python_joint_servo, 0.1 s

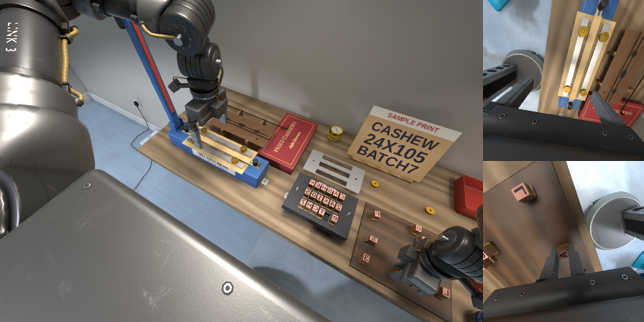R joints 90 41 -117 124 -67 -15 92, 398 -275 27, 0 0 -100, -98 21 0, 19. L joints 123 48 -122 126 -72 14 73, 431 330 209, 0 0 -100, 100 -2 0, 110. Torso joints 763. Base. Camera 114 38 623, 52 31 -80, 51 -86 0
right.servo_j([1.571, 0.712, -2.046, 2.165, -1.172, -0.262, 1.611])
right.gripper.move(0.019)
left.servo_j([2.149, 0.840, -2.136, 2.200, -1.258, 0.236, 1.266])
left.gripper.move(0.110)
torso.move(0.763)
base.move(0.000, 0.000, 0.000)

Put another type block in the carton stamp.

right.servo_j([1.613, 0.721, -2.031, 2.203, -1.200, -0.226, 1.643])
right.gripper.move(0.000)
left.servo_j([2.149, 0.841, -2.136, 2.201, -1.258, 0.236, 1.267])
